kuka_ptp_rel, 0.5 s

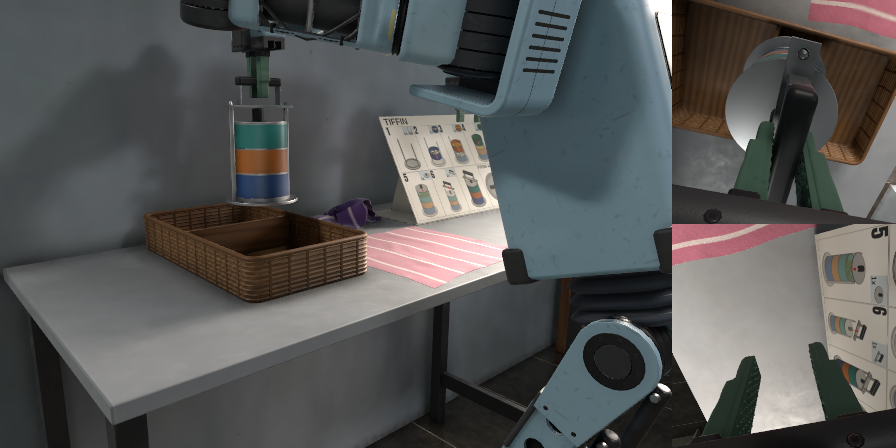R joints 132 56 -102 117 104 -92 -30, 417 -263 267, -1 -2 -100, 100 0 -1, 40. L joints 121 44 -84 90 99 -105 -42, 515 263 324, 0 1 -100, -100 0 0, 17. Torso joints 468. Base. Camera -376 832 304, 74 -63 -22, -65 -76 0

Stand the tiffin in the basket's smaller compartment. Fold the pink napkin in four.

R: PTP_REL {A1 0.16, A2 0.07, A3 0.09, A4 0.11, A5 0.07, A6 -0.09, A7 0.07}
L: PTP_REL {A1 -0.54, A2 -11.46, A3 -2.46, A4 -29.94, A5 -5.23, A6 1.53, A7 -19.39}
L: GRIP(0.2)
